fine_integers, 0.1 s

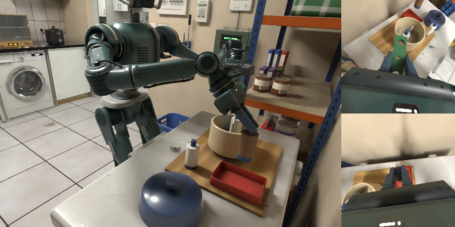R 699 -260 1074, 72 8 -69, 11 -99 0, 17. L 537 108 1082, 41 -58 -70, -82 -58 0, 31. Base. Camera 788 -804 1325, -50 76 -41, 82 57 6
69921,-25987,107437,-28475,-1578,-12128,1688,53660,10823,108169,23142,-11995,9773,3145,0,0,0

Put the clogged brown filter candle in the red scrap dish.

70145,-26340,102651,-28526,-1449,-12122,0,53644,10825,108187,23136,-11998,9776,47,-2,8,5
